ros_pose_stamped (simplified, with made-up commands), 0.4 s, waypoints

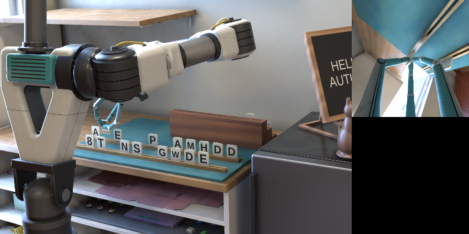R 524 170 78, 23 57 -79, -97 6 -24, 0, tips 0 -7 199, 4 4 199, -4 4 199. Base. Camera -1032 -938 615, 85 46 -27, 46 -89 -5
pose: {position: {x: 0.5244, y: 0.1696, z: 0.0782}, orientation: {x: -0.673, y: 0.663, z: 0.125, w: 0.302}}
gripper: {position: 0.0000}
thumb: {thumb_x: 0.0000, thumb_y: -0.0075, thumb_z: 0.1988}
index: {index_x: 0.0039, index_y: 0.0040, index_z: 0.1986}
middle: {middle_x: -0.0045, middle_y: 0.0040, middle_z: 0.1985}
base: {forward: 0.0000, left: 0.0000, turn_left: 0.000}

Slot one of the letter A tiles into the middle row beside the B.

pose: {position: {x: 0.5110, y: 0.1270, z: 0.1578}, orientation: {x: -0.790, y: 0.555, z: 0.052, w: 0.256}}
gripper: {position: 0.0144}
thumb: {thumb_x: 0.0000, thumb_y: 0.0088, thumb_z: 0.1919}
index: {index_x: -0.0144, index_y: -0.0088, index_z: 0.1888}
middle: {middle_x: 0.0131, middle_y: -0.0077, middle_z: 0.1896}
base: {forward: 0.0000, left: 0.0001, turn_left: 0.000}
